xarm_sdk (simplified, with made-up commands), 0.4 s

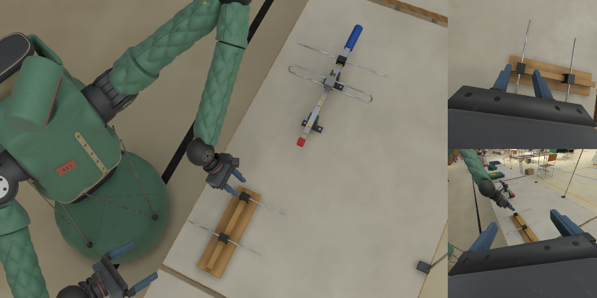R 629 -56 355, 10 96 -28, 98 -5 17, 110. L 583 334 120, 54 20 -82, 35 -94 0, 44. Camera 1120 -39 1872, -35 22 -91, 67 74 -8
right.set_servo_cartesian([628.7, -56.2, 355.2, 147.9, -71.0, 117.6])
right.set_gripper_position(850)
left.set_servo_cartesian([582.7, 334.4, 120.1, -180.0, -35.2, 20.7])
left.set_gripper_position(340)

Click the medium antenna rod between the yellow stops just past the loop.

right.set_servo_cartesian([627.4, -55.3, 355.9, 147.6, -70.9, 117.8])
left.set_servo_cartesian([584.8, 333.3, 104.6, -180.5, -35.0, 20.6])
